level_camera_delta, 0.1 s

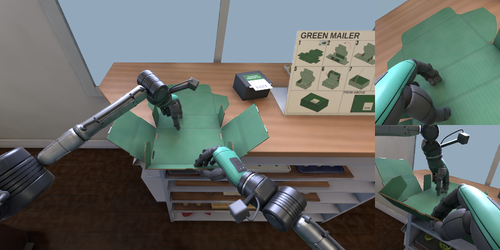R 33 430 252, -61 74 28, -17 -47 86, 0, tips 16 37 124, 20 50 124, 4 50 125, -13 49 121, -28 49 109. L -34 451 451, 21 97 -15, 0 -15 -99, 52, tips 15 -13 125, 23 -80 126, 6 -80 125, -10 -40 66, -21 -39 60. Base. Head 0 42. Camera 476, 0 72 69, 100 0 0

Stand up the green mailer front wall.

R500501505500500500500t503527488i500491496m501493496r501496498l500500500 L500511500497500500508t500500500i500500500m501485503r500500500l500500500 B500500500 E500499
